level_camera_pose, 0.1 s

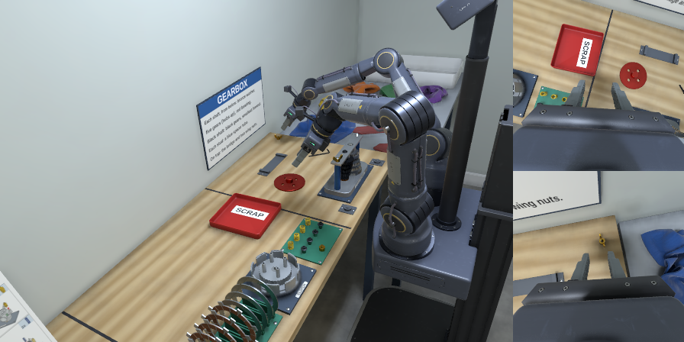R 67 775 1654, -45 83 33, 59 0 81, 34. L 79 655 1144, -53 83 19, 34 0 94, 50. Base. Camera 860, -4 52 86, 100 9 0
R517694664455583533559500581034 L520664536447583519534500594050 B500500500

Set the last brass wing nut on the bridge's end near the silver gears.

R509699672453583531555501583034
